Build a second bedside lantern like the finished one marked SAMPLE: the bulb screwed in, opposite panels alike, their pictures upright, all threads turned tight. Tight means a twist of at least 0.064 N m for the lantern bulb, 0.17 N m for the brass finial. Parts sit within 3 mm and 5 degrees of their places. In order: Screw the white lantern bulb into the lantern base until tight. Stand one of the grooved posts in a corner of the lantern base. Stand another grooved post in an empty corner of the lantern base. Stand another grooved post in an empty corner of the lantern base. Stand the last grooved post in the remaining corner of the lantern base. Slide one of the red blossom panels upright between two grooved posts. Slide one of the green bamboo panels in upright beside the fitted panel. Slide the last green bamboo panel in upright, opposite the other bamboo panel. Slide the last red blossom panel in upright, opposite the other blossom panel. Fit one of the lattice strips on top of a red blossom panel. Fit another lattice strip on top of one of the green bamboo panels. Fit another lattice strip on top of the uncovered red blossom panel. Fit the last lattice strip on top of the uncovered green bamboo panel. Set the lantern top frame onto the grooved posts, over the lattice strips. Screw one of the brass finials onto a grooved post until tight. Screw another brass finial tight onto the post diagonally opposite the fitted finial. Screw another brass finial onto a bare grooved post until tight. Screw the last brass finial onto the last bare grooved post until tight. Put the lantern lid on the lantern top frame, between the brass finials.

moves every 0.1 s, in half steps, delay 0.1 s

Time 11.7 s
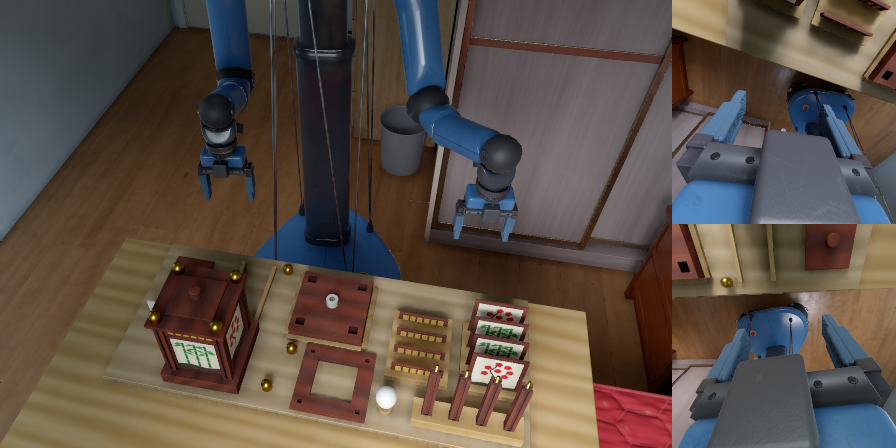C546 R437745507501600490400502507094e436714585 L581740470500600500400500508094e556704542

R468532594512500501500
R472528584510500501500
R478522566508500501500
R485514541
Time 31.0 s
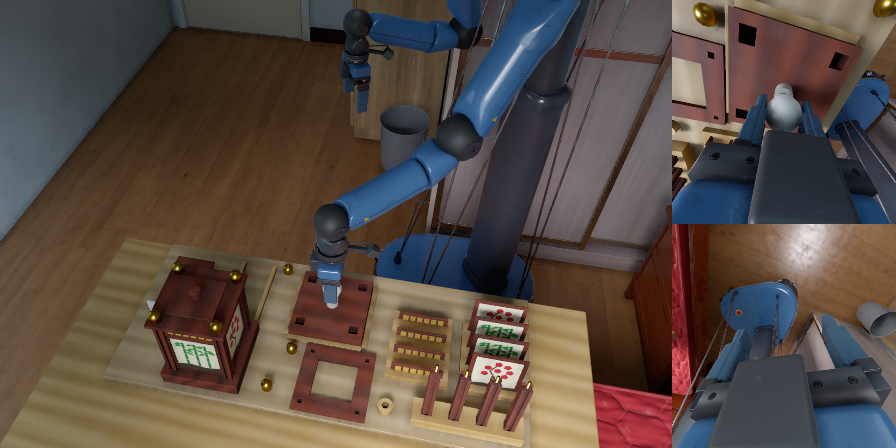C546 R515742601500600500467500594094e590701624 L498772455500600501525499597042e565690493

L498500499499616502500
L498500499499616502500
L500500500499614502500
L500500500499614502500
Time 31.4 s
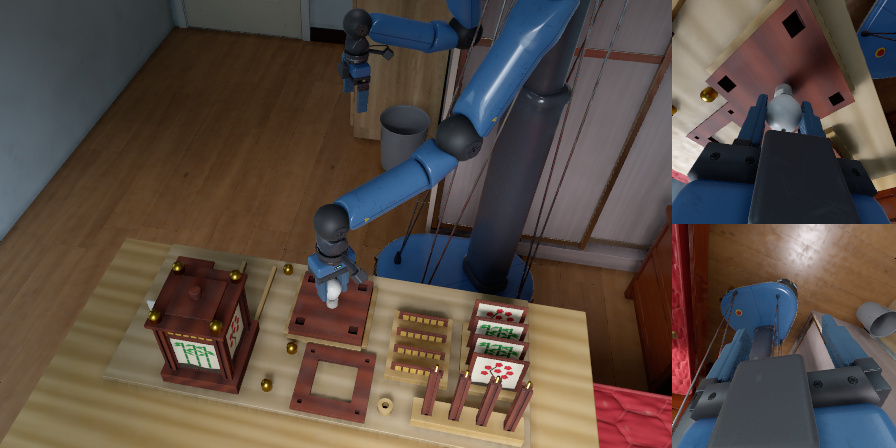C546 R515742601500600500467500594094e590701624 L498772455500600501591500541042e565690493

L500500500499616502500
L500500500499616502500
L500500500499610502500
L500500500499588504500
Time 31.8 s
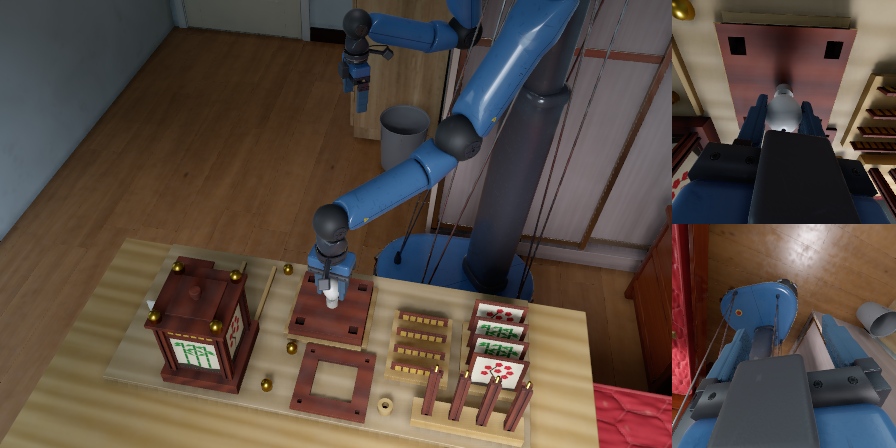C546 R515742601500600500467500594094e590701624 L498772455500600501589500455042e565690492

L500498500499560502500
L500498500499532502500
hold
hold
